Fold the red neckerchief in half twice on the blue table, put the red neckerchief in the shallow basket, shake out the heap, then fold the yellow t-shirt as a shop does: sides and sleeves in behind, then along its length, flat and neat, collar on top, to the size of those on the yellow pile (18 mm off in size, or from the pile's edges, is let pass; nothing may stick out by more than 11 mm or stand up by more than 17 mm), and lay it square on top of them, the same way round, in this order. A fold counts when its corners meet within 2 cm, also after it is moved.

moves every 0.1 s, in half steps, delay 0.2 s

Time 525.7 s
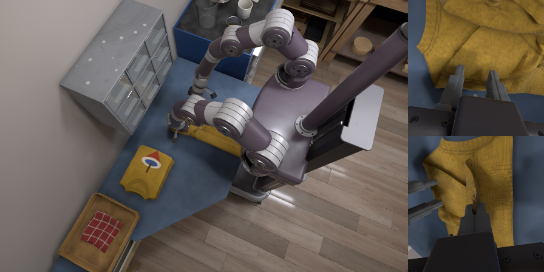C570 R488783393478590463528542586005e531668407 L473791371509597521592500461036e496674340

L476500505491500504500
L477500502491500504500
L483502501493500503500
L491504500
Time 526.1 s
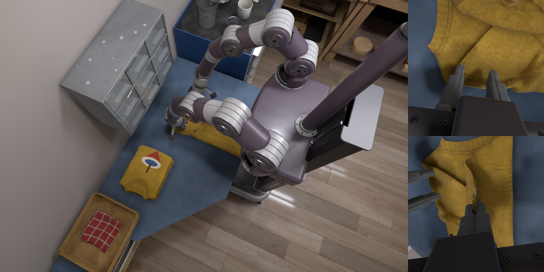C570 R488783393478590463528542586005e531668407 L468792372506599513592500461036e494675343

L496508500
L497514499
L499518498
L501518497
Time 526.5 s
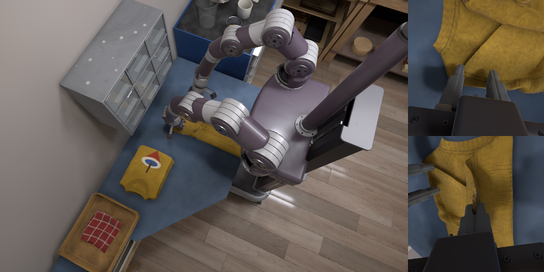C570 R488783393478590463528542586005e531668407 L467794372506599513592500461036e494678344

L499514498
hold
L502500499
hold
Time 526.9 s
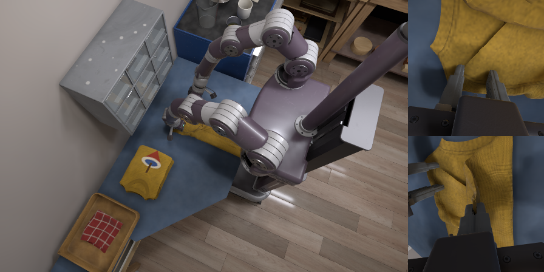C570 R488783393478590463528542586005e531668407 L466797372506599513592500461036e493681344

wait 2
L500500500
L496500502
L495500503
L495500503
L493500503
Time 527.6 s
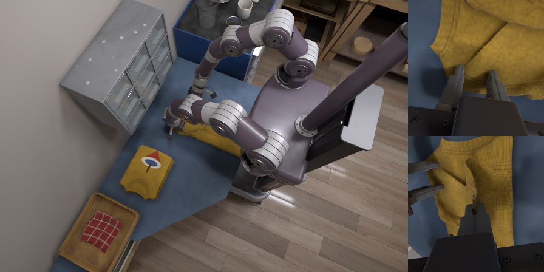C570 R488783393478590463528542586005e531668407 L466797372506599513592500461036e493682344

L493500503
L493500503
L495500503
L495500503
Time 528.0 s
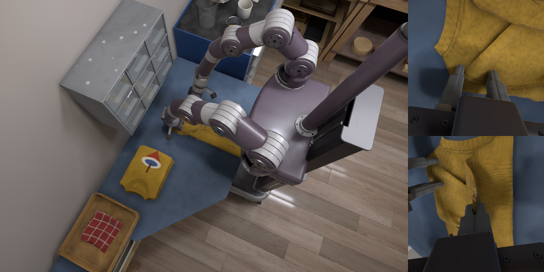C570 R488783393478590463528542586005e531669407 L464797373506599513592500461036e493683344

L495500503
hold
hold
hold
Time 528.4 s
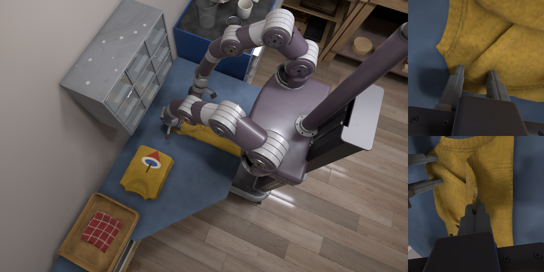C570 R488783393478590463528542586005e531669407 L463797374506599512592499461036e493683344

L502492499
L502482499
L501474497
L503472496
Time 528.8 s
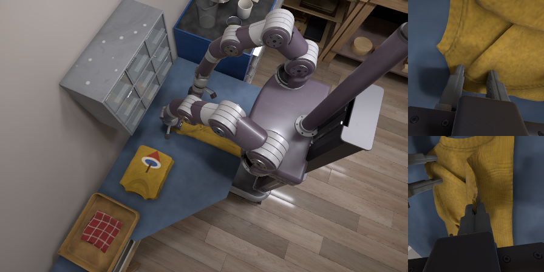C570 R488783393478590463528542586005e531669407 L463795374505599513592500461036e493682344

L503470496
L503470496
L506472489500498500500
L509472481498494501500
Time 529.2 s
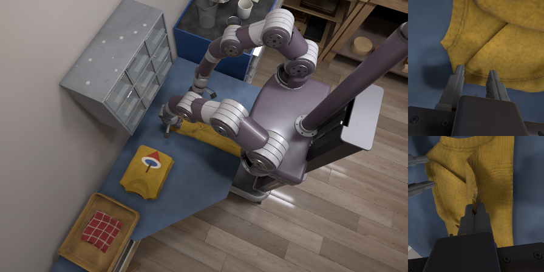C570 R488783393478590463528542586005e531668407 L463790373505599513592500461036e493675343

L512470470498488501500
L519470460497484499500
L522472452496480500500
L522472448496478502500
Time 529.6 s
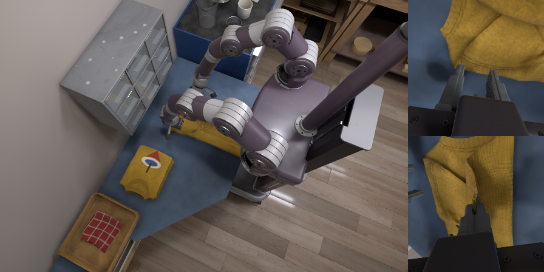C570 R488783393478590463528542586005e531668407 L466783366504599512595500470036e493667341

L524474447496478500500
L524478451496480500500
L520482458496482500500
L515486466496486500500
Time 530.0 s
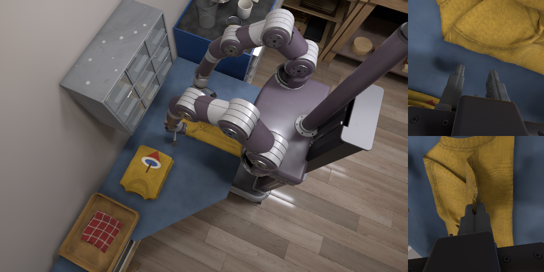C570 R488783393478590463528542586005e531669407 L470778356501599510599500484036e494658336

L509492481497492499500
hold
hold
hold
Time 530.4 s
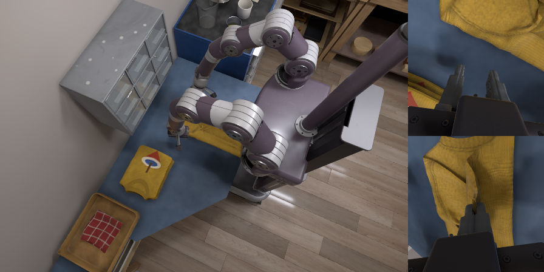C570 R488783393478590463528542586005e531669407 L472777351501600509600500491036e495655334

R498500490504500498500 L501500493503502501496
R493500479507498497500 L495502485507504501490
R491500471509498496500 L490502478511504499500
R490500469511498495500 L491502476510504498493
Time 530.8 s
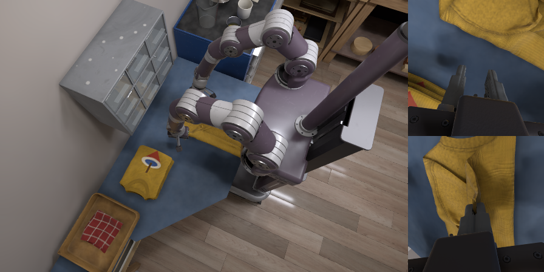C570 R487783390480592466528538588005e530668405 L471777349501599512599500489026e495656332

R490502469512496492500 L490504474511506499500
R488502470510496493500 L490504474513506499495
R489502472510498493500 L491504476511504499500
R489502472511498495500 L492504477509504500496
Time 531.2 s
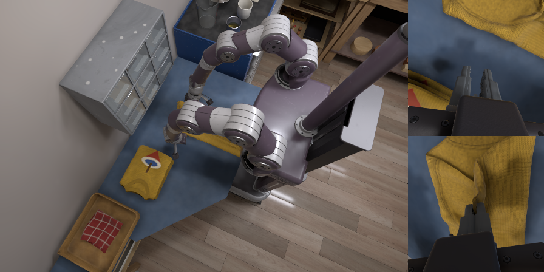C570 R485784384485595473527531591005e525667398 L469778345503598519599500485014e495659323

R490504474509496496500 L493502481508504498500
R492508477506496495500 L496500486506504499500
R493512477506496495500 L499500494
R493512477506496495500
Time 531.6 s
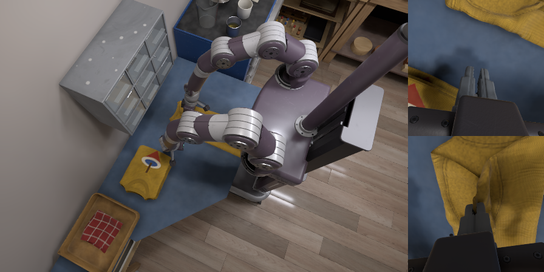C570 R482786378490597480526522594005e520667391 L467779340504597525598500482010e495661318

R494514478506496495500 L502498499500500500500
R494514478505496497500
R493514481505496497500 L503498501
R495514485505496497500
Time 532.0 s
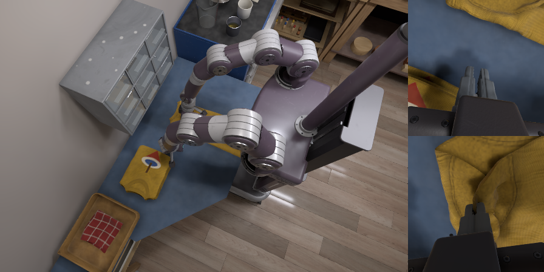C570 R480789374494598484524517595005e517671386 L467779340504597525598500482010e494661317

R499512487503498496500
R499508489501498497500
R500504496
hold
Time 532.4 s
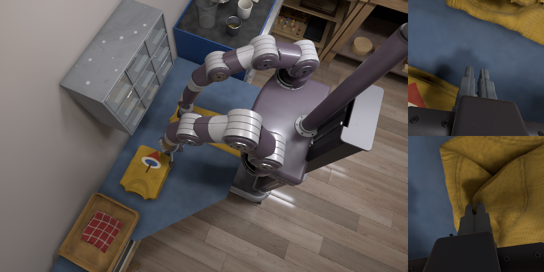C570 R479792371497599486523514596005e516674383 L467779340504597525598500482010e495661318

hold
hold
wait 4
R497498504502496499500
R492498506503492501500
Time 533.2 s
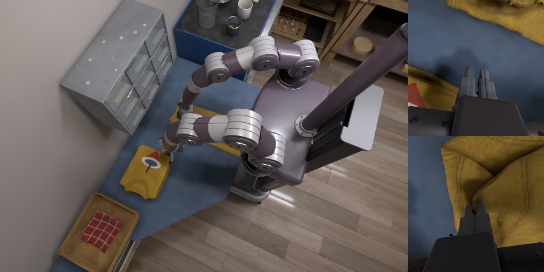C570 R479792370497599486523514596005e516675383 L467779340504597525598500482010e494661318

R490500507503490501500
R491502509504490498500
R492502506504490498500
R495504504503492501500
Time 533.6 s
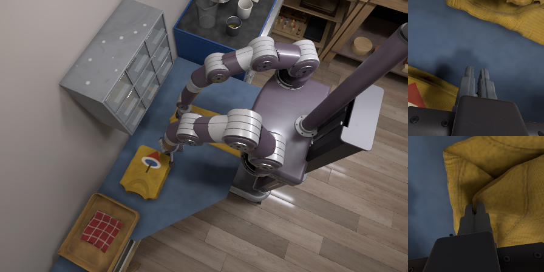C570 R477792371498599488517512598005e515676383 L467779340504597525598500482010e495661318

R496504502503494501500
R501506502504496500500
R503508501504496500500
R500510500504496500500 L503498501
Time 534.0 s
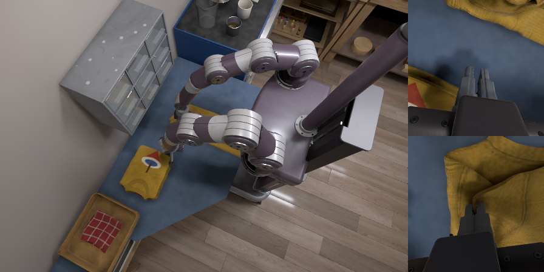C570 R476794372499600490511510599005e515679382 L467779340504597525598500482010e495661318

R500508500
R502506499503498501508
R502502495
R503500492500500500512
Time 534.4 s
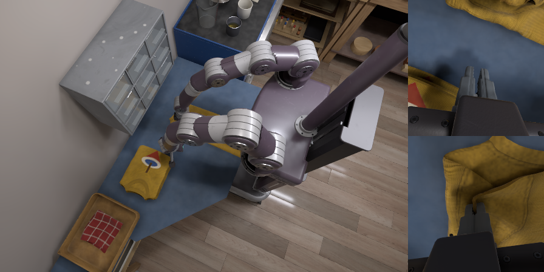C570 R476796372500600493509507599005e515681381 L467779340504597525598500482010e495661318

R502498490
R501496488500500500512
R500496487
R500498487498500501510
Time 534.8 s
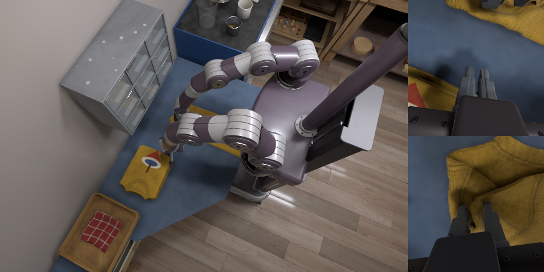C570 R476796370500600493509507599036e515681380 L467779340504597525598500482010e495661318

R501498488
R502498490
R502498495
hold
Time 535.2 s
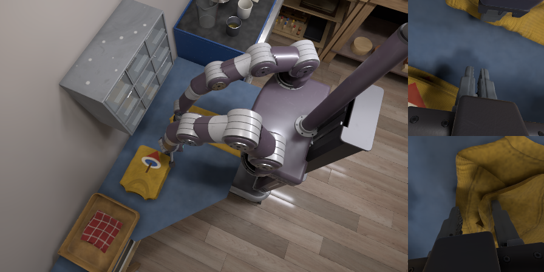C570 R475796367499600493509507599047e516682378 L467779340504597525598500482010e495661318

hold
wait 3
R501498497 L503498496500498500504
R501498493 L501496493498498501510
R500498491 L501494488498496501500
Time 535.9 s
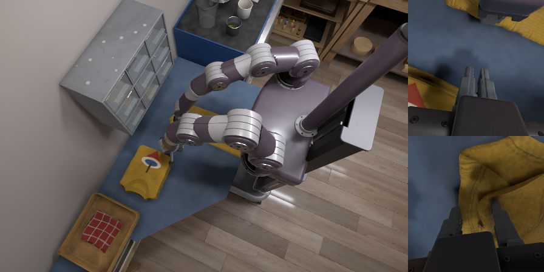C570 R475796367499600493509507599047e516682378 L467779340504597525599500483011e495661317

R500498491 L500494487498496501506
R501498488 L500494485496496500500
R501496488 L499492483496496500507
R501496488 L499494483498494501500
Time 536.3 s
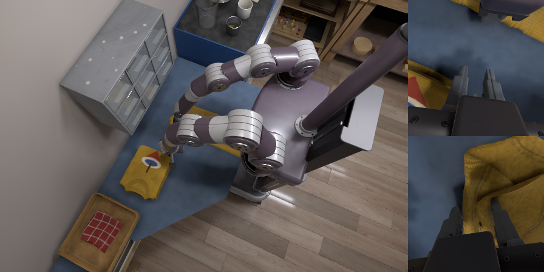C570 R475796365499600493509507599047e516682377 L467779337504597524599500485026e494660316

R501498488 L500494485498494501505
R501498488 L502494486496496500500
R502498490 L500494487496496500503
R503498492 L499494489
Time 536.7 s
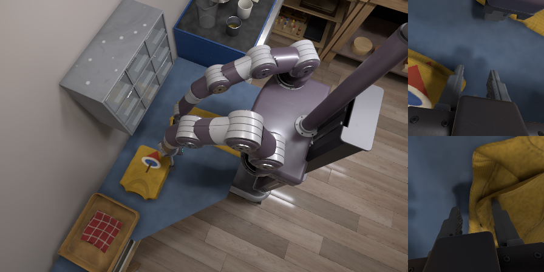C570 R475796362499600493509507599047e516683375 L466778333502597522599500489038e494659315

R502498495 L500494491498498501500
hold
hold
hold
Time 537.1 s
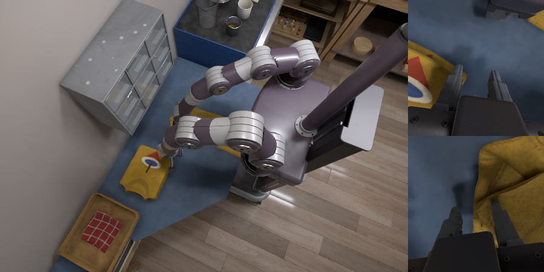C570 R475796360499600493509507599047e516683374 L466777331502598521600500491041e494658314

hold
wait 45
R503488501
R503474501500498500500
R503466501
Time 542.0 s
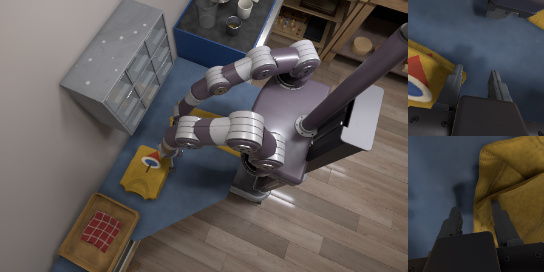C570 R475794361499600493509507599047e516682374 L466777331502598520600500491041e494658314

R503464501500498500500
R504466503500496500500
R504470505500494500500
R506474508501492502500
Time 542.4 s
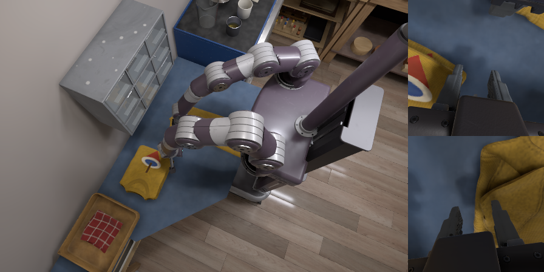C570 R475787361499600493506507600047e516674374 L466777331502598520600500491041e494658314

R511476515503488501500
R518478525504482503500
R524480533503476505500
R528482540503472505500
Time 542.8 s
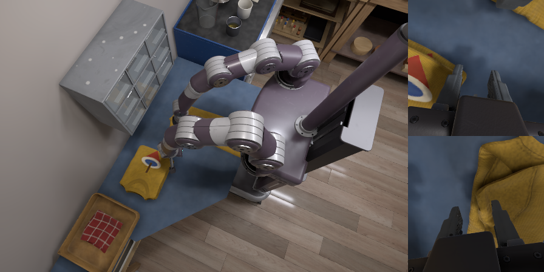C570 R477783364498600494497506600047e516668375 L466777331502598520600500491041e494658314

R530482546503468507503
R531484547503466507500
R534488548503466507503
R531490547503468507500
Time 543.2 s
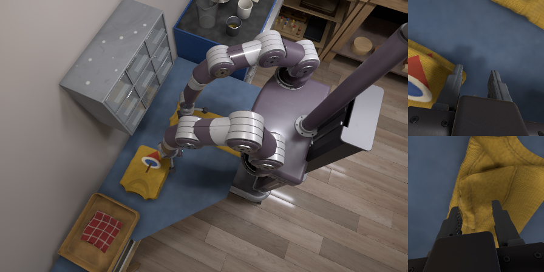C570 R482779373494600495473503596050e518660381 L466777331502598520600500491041e494658314

R529492544503470507500
R527496543503470505500
R526500541501470506500
R526500541496468506503
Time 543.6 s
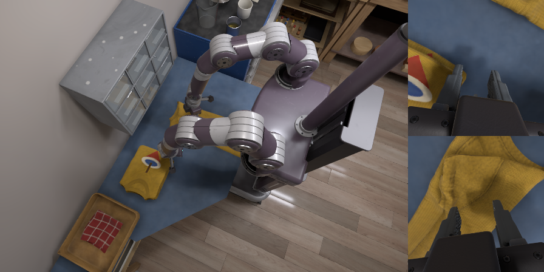C570 R489778384490599494449500586051e521656388 L466777331502598520600500491041e494658314

R527498543494466507504
R527498543494466507500
R528500540494466507500
R523500536494470507500
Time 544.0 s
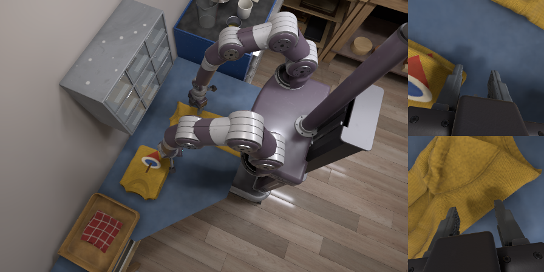C570 R493778392487598488432500573055e530658396 L466777331502598520600500491041e494658314

R521498532494472505500
R517498527493478503500
R514500520495484503503
R509500509499490503500
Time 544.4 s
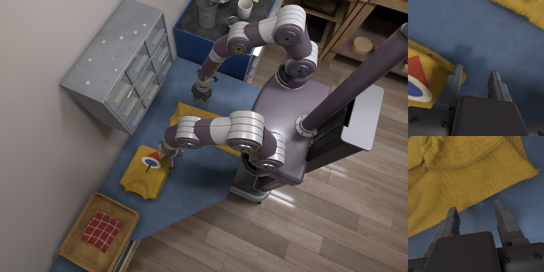C570 R497778399486597480419500558055e537661404 L466777331502598520600500491041e494658314

hold
R502498499500500500500
hold
hold
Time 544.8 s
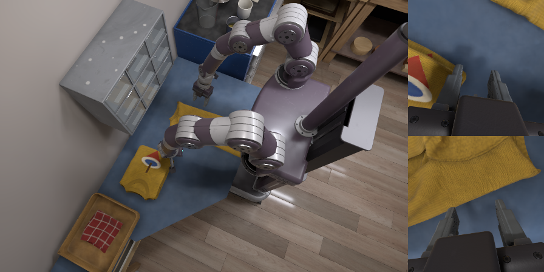C570 R498778400486597478416500555058e538661405 L466777331502598520600500491041e494658314

hold
R491506495500494500505
R481514487502490499513
R472520482502488499500
R469520481502486499507
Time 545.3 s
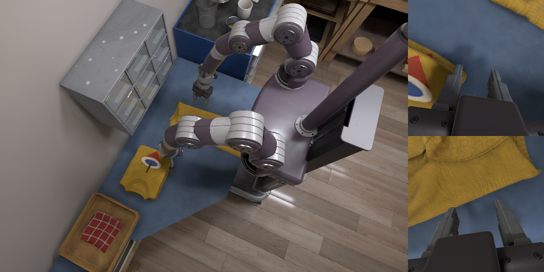C570 R495780399487597478414500551071e536663404 L466777331502598520600500491041e494658314

R471522480502486499500
R474524481500486500503
R480522485501490502500
R485522487501494502500
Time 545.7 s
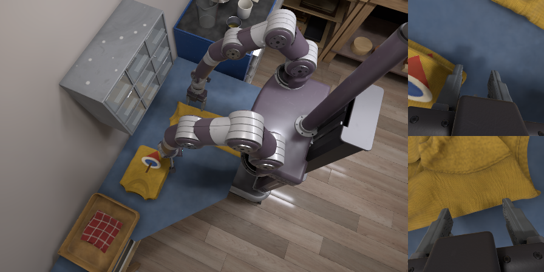C570 R489785395491597478409501542081e530670402 L466777331502598520600500491041e494658314

R491522491
R497520493
R499520494
R499522494
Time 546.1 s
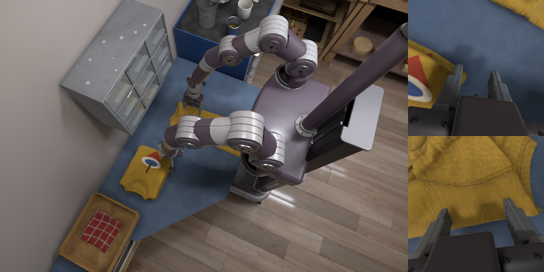C570 R486790392491597478408500539081e528675400 L466777331502598520600500491041e494658314

R500520496
R500518496
R501514497
R500510500
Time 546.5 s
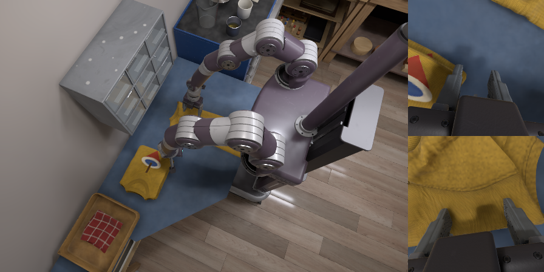C570 R486795391491597478408500539081e528680399 L466777331502598520600500491041e494658314

hold
R502500499
hold
hold
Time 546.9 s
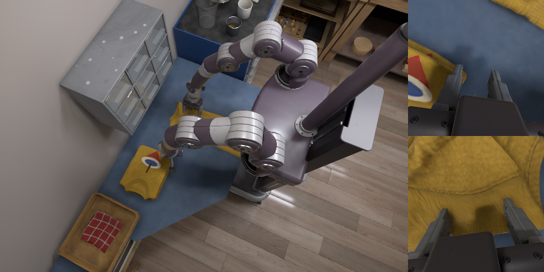C570 R485797391490597478408500540081e528682399 L466777331502598520600500491041e494658314

R504498503
R505498506
R506498508
R506498508
R507498510
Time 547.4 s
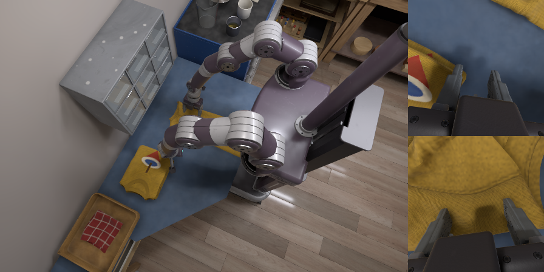C570 R486797392490597478408500539081e528682400 L466777331502598520600500491041e494658314

R507498510
R505498506
R504498505
hold
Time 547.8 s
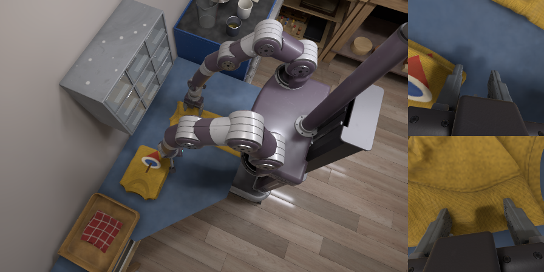C570 R487797394490597478408500539081e529682401 L466777331502598520600500491041e494658314

hold
hold
R503500501501500502500
R504500503
R504498505501500502500
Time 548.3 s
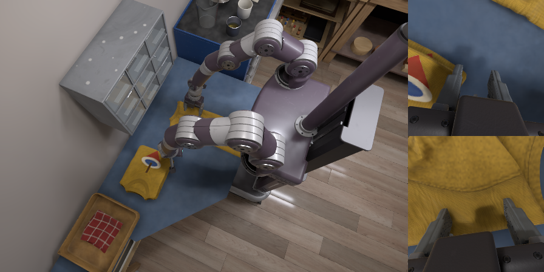C570 R487797394490597478408499539081e529682401 L466777331502598520600500491041e494658314

R504498505
R505498506
R506498508
R506500508
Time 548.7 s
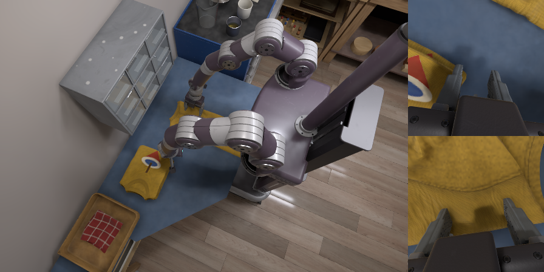C570 R488797395489597478408499539081e529681402 L466777331502598520600500491041e494658314

R506500508
R507498510
R507498510
R509498509
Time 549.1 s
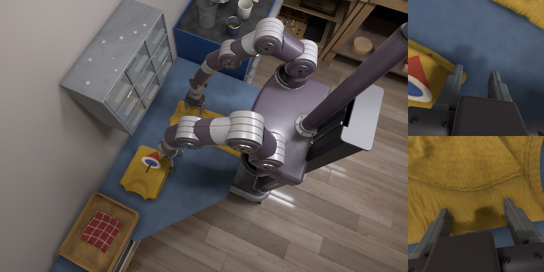C570 R488797397489597478408499540081e530681403 L466777331502598520600500491041e494658314

R506498508
R506498508
R505498506
hold
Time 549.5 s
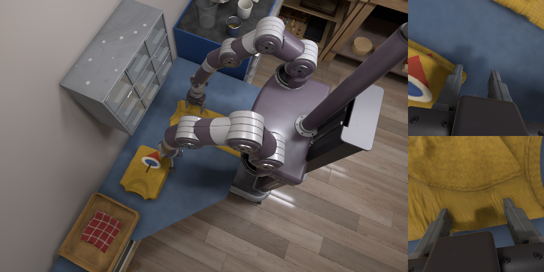C570 R490797399489597478408499539081e530681404 L466777331502598520600500491041e494658314

hold
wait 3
R502490499
R502482499499500498500
R502474499
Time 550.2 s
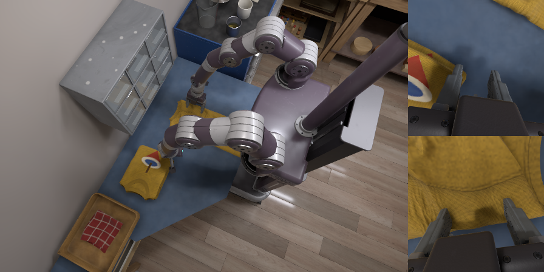C570 R490797399489597478408499539081e531680404 L466777331502598520600500491041e494658314

R502470499
R504470498
R504470500500500500497
R508468503
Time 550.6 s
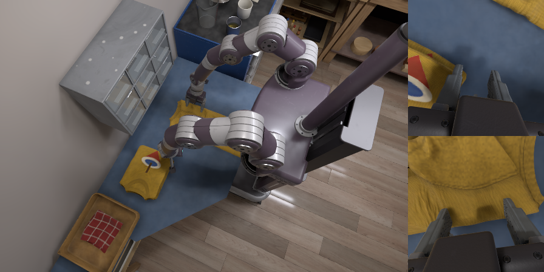C570 R490790399490597478408499540081e531675404 L466777331502598520600500491041e494658314

R511468506501502502494
R517466512503504507500
R523466516504506509492
R527466520505508511500
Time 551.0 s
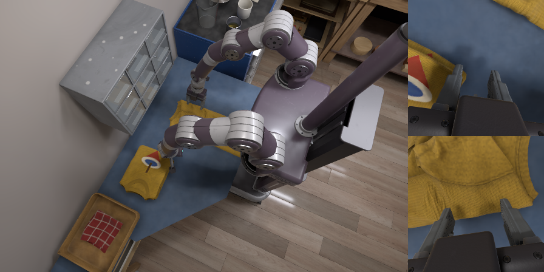C570 R491784400488597479409498541071e534668404 L466777331502598520600500491041e494658314

R530468521506508513492
R530470521506508513500
R530472521505508511495
R526478519504506509500
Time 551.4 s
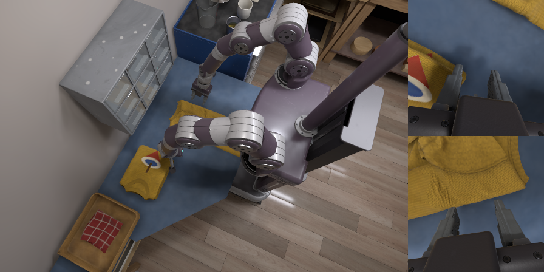C570 R497777405477596484412486546055e544661405 L466777331502598520600500491041e494658314

R520484515504504509500
R512490507
hold
R500500500500502500500
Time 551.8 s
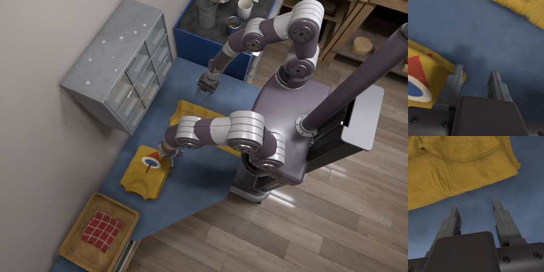C570 R501773408471595488415480549050e550657405 L466777331502598520600500491041e494658314

hold
hold
hold
B495500500
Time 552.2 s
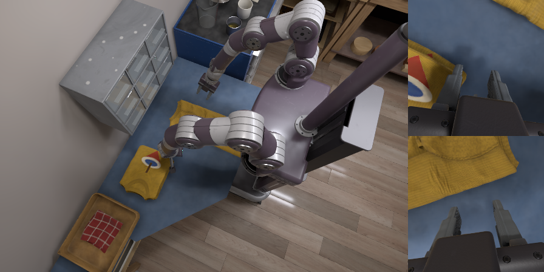C570 R501773408470595488415480549050e550657405 L466777331502598520600500491041e494658314

B488500500
B479499500
B470499500
R508496498 B461499500
